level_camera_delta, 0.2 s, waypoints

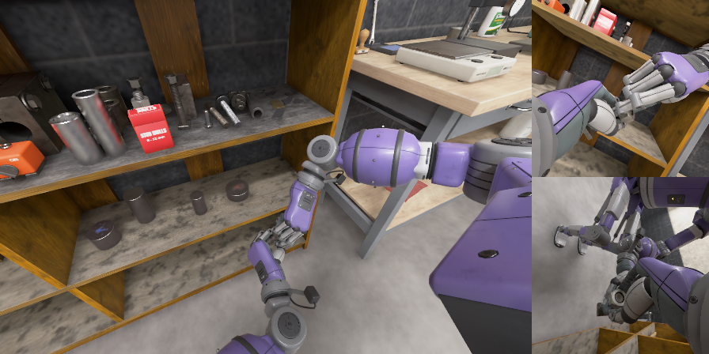R 36 467 310, -53 85 5, -9 1 -100, 28, tips 15 17 124, 15 76 125, 6 44 75, -10 41 66. L 31 498 326, 37 33 87, 81 34 -48, 0, tips 16 -45 122, 24 -52 125, 4 -47 122, -10 -43 56. Head -36 42. Camera 1083, 0 67 74, 100 0 0

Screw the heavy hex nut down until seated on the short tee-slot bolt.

R500500500500500500493t500505500i500495500m500500500r500500500 L500499500500500500500t502479490i497511495m501507496r500500500
